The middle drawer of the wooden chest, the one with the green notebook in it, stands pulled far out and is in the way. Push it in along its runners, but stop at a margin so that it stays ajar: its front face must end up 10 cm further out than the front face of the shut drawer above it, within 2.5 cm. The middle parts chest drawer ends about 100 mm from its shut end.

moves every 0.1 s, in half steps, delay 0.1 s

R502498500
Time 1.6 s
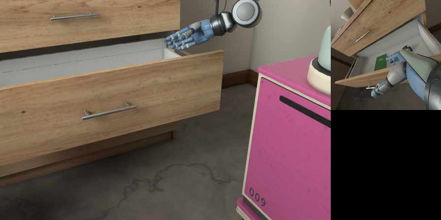C528 R506569488414531460469531590080t513490603i518589604m503590605r489590602l476588586e576448500

R494494498504500500500
R480488496508498498500
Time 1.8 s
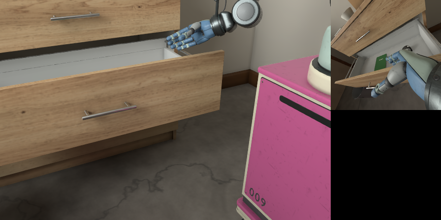C528 R506569488414531460469531590080t513490603i518589604m503590605r489590602l476588586e576448500

R458484493516496494500
R438478489524496491500
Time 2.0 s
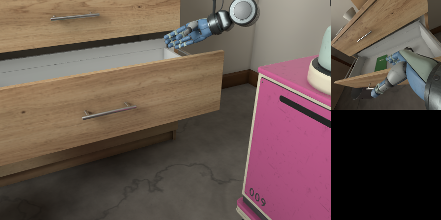C528 R503568487414533460469528591080t513490603i518589604m503590605r489590602l476588586e574447498

R426480480530496487500
R425486474532496485500
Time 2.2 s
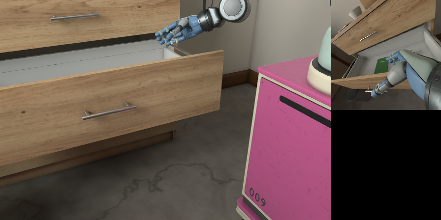C528 R496566486417541463468520593080t513490603i518589604m503590605r489590602l476588586e568444493

R431494465532496483500
R441500453532498483500
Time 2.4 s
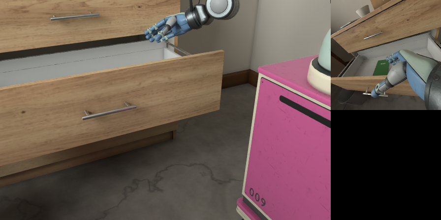C528 R488565483420550467467510594080t513490603i518589604m503590605r489590602l476588586e560441485

R453510441530498481500
R461516431530498479500
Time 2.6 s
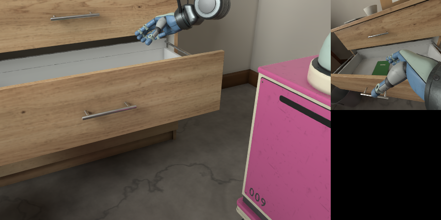C528 R482566478424559473467501594080t513490603i518589604m503590605r489590602l476588586e552439477

R475520429530500479500
R484526426531500477500
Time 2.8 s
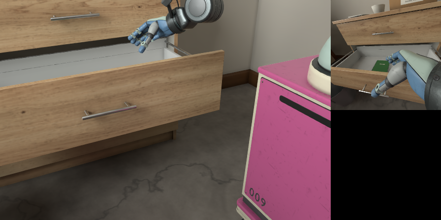C528 R478569471430568479466493594080t513490603i518589604m503590605r489590602l476588586e544439469

R491532432527500475500
R495536438527500475500
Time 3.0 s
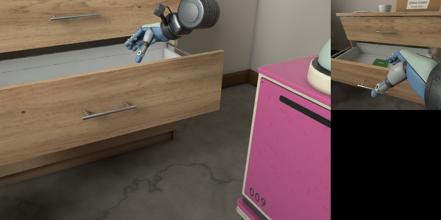C528 R477572463437576487465486593080t513490603i518589604m503590605r489590602l476588586e536439460

R497540448527500475500
R495544456527502475500e439534439
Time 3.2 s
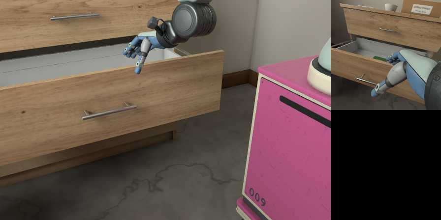C528 R476577457444583495463481591080t513490603i518589604m503590605r489590602l476588586e530441451

R491550464527502475500
R485558474527502475500
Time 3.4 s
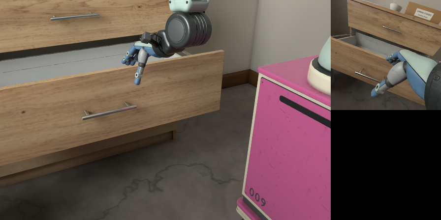C528 R476582453453588504461475589080t513490603i518589604m503590605r489590602l476588586e523445445

R478562486527504475500
R470566495527506475500
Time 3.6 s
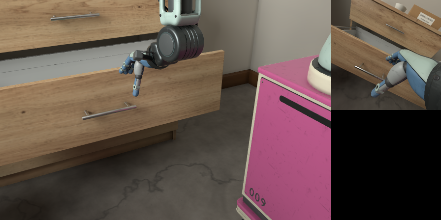C528 R474589451461591513459471587080t513490603i518589604m503590605r489590602l476588586e516450438

R468560507525504477500e447566463
R470552515522504478500e457562475
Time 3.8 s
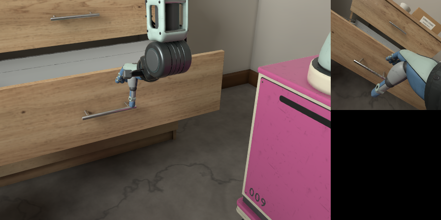C528 R471597451471593523458466584080t513490603i518589604m503590605r489590602l476588586e509457432

R476536515518504484500e468546483
R484522512512502490500e480530490
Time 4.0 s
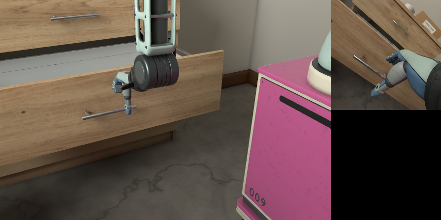C528 R468602454478593530457463582080t513490603i518589604m503590605r489590602l476588586e505464430

R492510508e490516494
Re496506498
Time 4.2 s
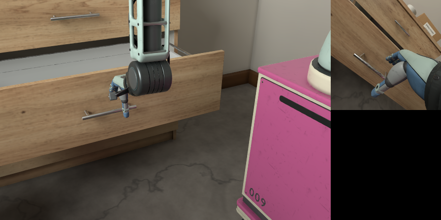C528 R466604455481592534456461581080t513490603i518589604m503590605r489590602l476588586e502468428

hold
hold
hold
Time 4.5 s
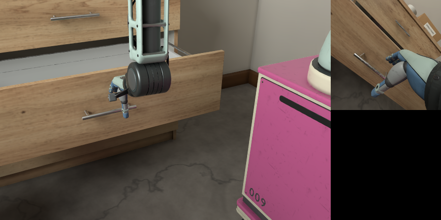C528 R466605455481592534456461581080t513490603i518589604m503590605r489590602l476588586e502468428

hold
R502494500
hold
R502494500
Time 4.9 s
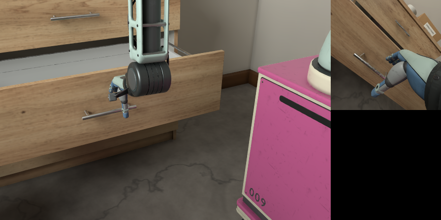C528 R466604455481592534456461581080t513490603i518589604m503590605r489590602l476588586e502468428

hold
hold
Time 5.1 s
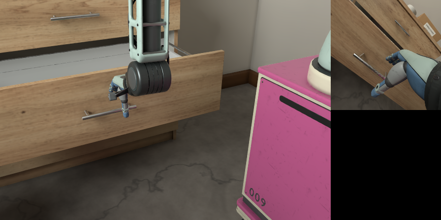C528 R466604455481592534456461581080t513490603i518589604m503590605r489590602l476588586e502468428

hold
R498498506
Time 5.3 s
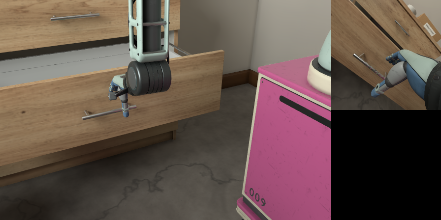C528 R466604455481592534456461581080t513490603i518589604m503590605r489590602l476588586e502468428

R494498516
R489498524502500500500
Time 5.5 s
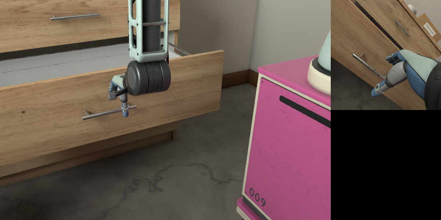C528 R466604456481592534456461581080t513490603i518589604m503590605r489590602l476588586e502468428

R485498528
R485498530
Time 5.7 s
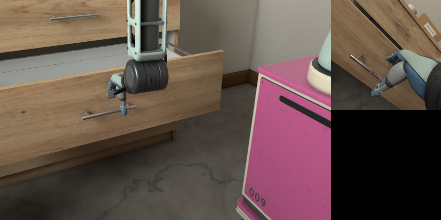C528 R464604459481592535456461581080t513490603i518589604m503590605r489590602l476588586e502468429

R487496530
R485496534502500502500
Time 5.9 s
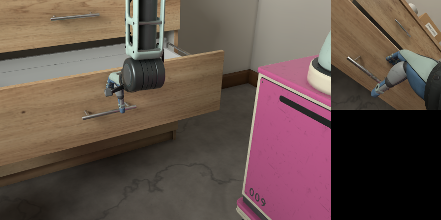C528 R462604462481592535456461581080t513490603i518589604m503589605r489590602l476588586e502468431

R481498542e499508526
R475502557i501506498m500508499r500506499e501510536
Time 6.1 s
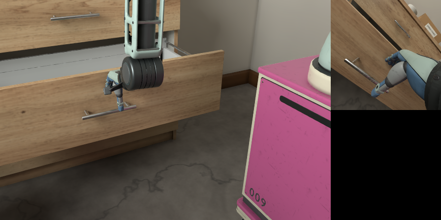C528 R462604463481591536456459580080t513490603i517584606m503583606r489585603l476588586e502468431

R469504569500500500500i501508497m501511498r500508498e501512540
R464504575i501510497m501513498r501509497e501512542
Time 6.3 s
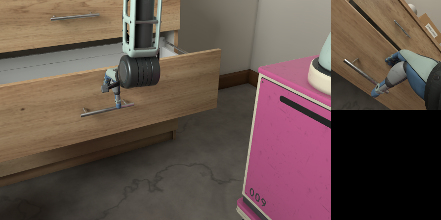C528 R459604469480591537456458580079t513490603i517583606m503581606r489584604l476588586e502469434

R464502577498500500500i501511496m501514497r501510497e503512544
R462502581i501511496m501514497r500510497e503514544
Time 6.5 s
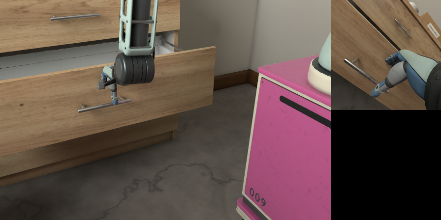C528 R456604474480590538457457579080t513490603i517584606m503583606r489585603l476588586e502471437

R462500583500500500500i501511496m501515497r500510497e503514542
R462500581i501511496r500510497e503516542
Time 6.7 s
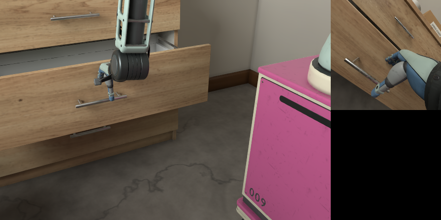C528 R452604484480590538457457579080t513489603i518586605m503586606r490587603l476588586e502472441

R464498579500498502500i501511496m501514497
R464498579500498502500m501514496r500510497
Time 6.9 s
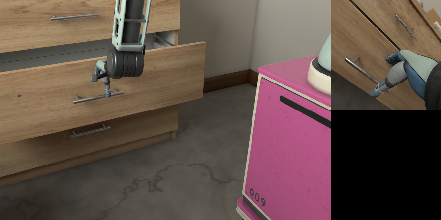C528 R448605491480590539457456579080t513489603i518587605m503587606r490588603l476588586e502474444

R464496577i501511495
R469496569500500500500m501514496
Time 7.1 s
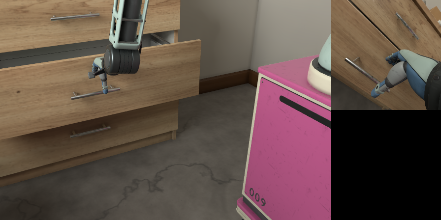C528 R444605498479590539457456579080t513489603i518588604m503588606r490589602l476588586e502476447

R473496561
R477496552502498502500m500514496r500509497
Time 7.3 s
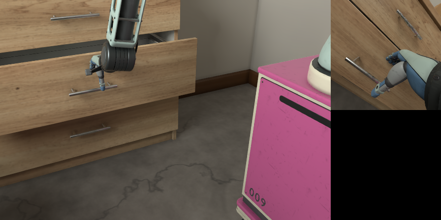C528 R442605504479590539458455579080t513489603i518589604m504589605r490590602l476588586e502478450

R481494544i500508497
R485494534e506508522
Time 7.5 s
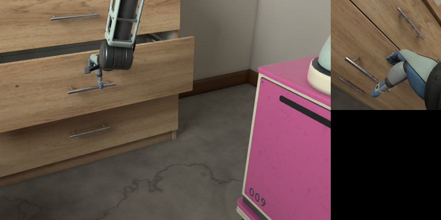C528 R440605508479589540458454578080t513489603i518590603m504589605r490590602l476588586e502479451

R489494528i501508496r500509496
Ri501507497
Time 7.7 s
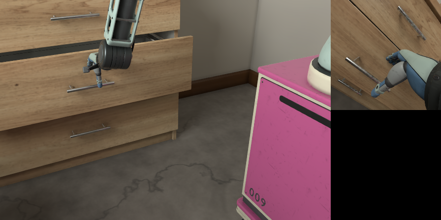C528 R438605510478589540458454578080t513489603i518589604m503589605r490590602l476588586e502480453

Ri501506497
Ri500503499
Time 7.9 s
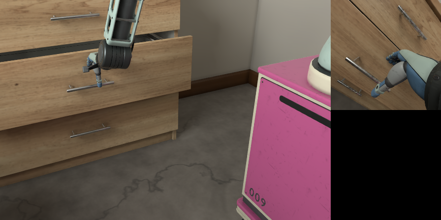C528 R438605510478589540458454578080t513489603i518590603m503589605r490590602l476588586e502481454

Ri500501500
Ri500499501
R502492502i500498501
R510492488m500515497r499509497
